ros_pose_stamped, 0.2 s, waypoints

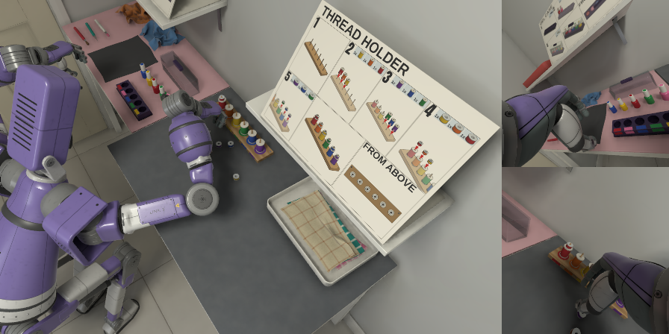R 634 -226 81, 4 -1 -100, 96 -27 5, 27, tips 15 25 125, 21 68 125, 4 68 125, -13 68 121. L 519 245 201, 34 3 -94, -94 -8 -34, 40, tips 15 -19 124, 21 -74 126, 4 -74 125, -13 -74 122. Base. Camera -9 -814 1081, 47 31 -83, 55 -84 0
right_pose: {position: {x: 0.6340, y: -0.2257, z: 0.0810}, orientation: {x: 0.796, y: 0.605, z: 0.013, w: 0.018}}
right_gripper: {position: 0.0274}
right_thumb: {thumb_x: 0.0150, thumb_y: 0.0252, thumb_z: 0.1249}
right_index: {index_x: 0.0209, index_y: 0.0676, index_z: 0.1254}
right_middle: {middle_x: 0.0041, middle_y: 0.0676, middle_z: 0.1253}
right_ring: {ring_x: -0.0127, ring_y: 0.0681, ring_z: 0.1215}
left_pose: {position: {x: 0.5191, y: 0.2452, z: 0.2014}, orientation: {x: -0.727, y: 0.664, z: -0.118, w: 0.129}}
left_gripper: {position: 0.0400}
left_thumb: {thumb_x: 0.0147, thumb_y: -0.0191, thumb_z: 0.1242}
left_index: {index_x: 0.0212, index_y: -0.0741, index_z: 0.1255}
left_middle: {middle_x: 0.0042, middle_y: -0.0742, middle_z: 0.1251}
left_ring: {ring_x: -0.0126, ring_y: -0.0744, ring_z: 0.1220}
base: {forward: 0.0000, left: 0.0000, turn_left: 0.000}

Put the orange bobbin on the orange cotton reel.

right_pose: {position: {x: 0.6083, y: -0.2380, z: 0.0660}, orientation: {x: 0.804, y: 0.594, z: 0.010, w: 0.013}}
right_gripper: {position: 0.0271}
right_thumb: {thumb_x: 0.0152, thumb_y: 0.0253, thumb_z: 0.1249}
right_index: {index_x: 0.0209, index_y: 0.0673, index_z: 0.1254}
right_middle: {middle_x: 0.0041, middle_y: 0.0672, middle_z: 0.1253}
right_ring: {ring_x: -0.0127, ring_y: 0.0679, ring_z: 0.1215}
left_pose: {position: {x: 0.5193, y: 0.2451, z: 0.2018}, orientation: {x: -0.727, y: 0.664, z: -0.118, w: 0.129}}
left_gripper: {position: 0.0398}
left_thumb: {thumb_x: 0.0148, thumb_y: -0.0196, thumb_z: 0.1242}
left_index: {index_x: 0.0211, index_y: -0.0734, index_z: 0.1255}
left_middle: {middle_x: 0.0042, middle_y: -0.0735, middle_z: 0.1250}
left_ring: {ring_x: -0.0126, ring_y: -0.0741, ring_z: 0.1220}
base: {forward: 0.0000, left: -0.0001, turn_left: 0.000}
